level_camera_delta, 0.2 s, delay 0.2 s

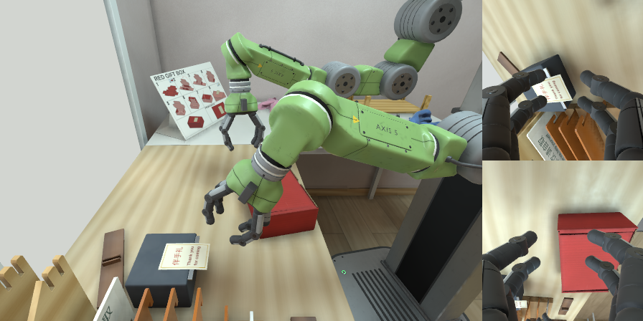R 2 330 655, 4 98 -19, 98 0 20, 59, tips 18 -37 147, 18 37 147, -18 37 147, -18 -38 147. L -28 342 341, -45 89 10, 79 45 -43, 40, tips 19 28 146, 18 -28 146, -18 -28 146, -18 28 147. Base. Camera 1258, 0 51 86, 100 1 0

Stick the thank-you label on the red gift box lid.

R493498504499500500501t500500500i500500500m500500500r500500500 L490497476517453519501t500500500i500500500m500500500r500500500 B500500500
